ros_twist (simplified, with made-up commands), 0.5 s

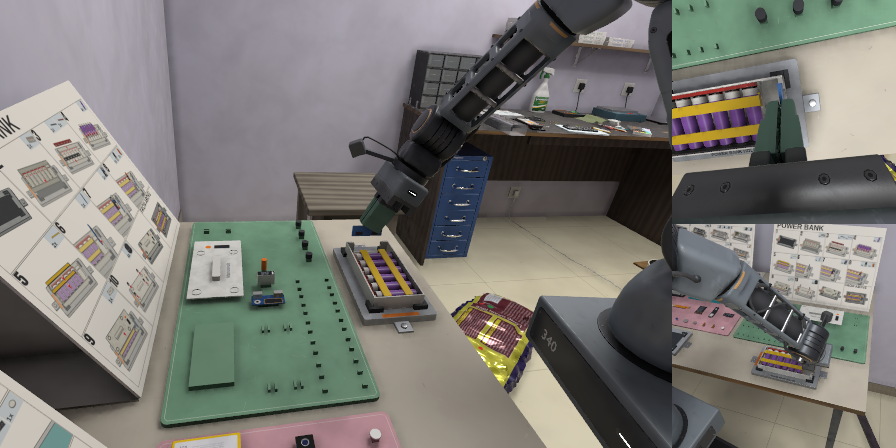R 413 -273 875, 48 7 -87, 15 -99 0, 1. Base. Camera 555 385 1192, -10 -89 -44, -99 7 9

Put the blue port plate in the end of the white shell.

twist: {linear: {x: -0.004, y: 0.002, z: -0.014}, angular: {x: 0.01, y: 0.00, z: 0.00}}
gripper: {position: 0.000}
cmd_vel: {linear: {x: 0.000, y: 0.000}, angular: {z: 0.000}}
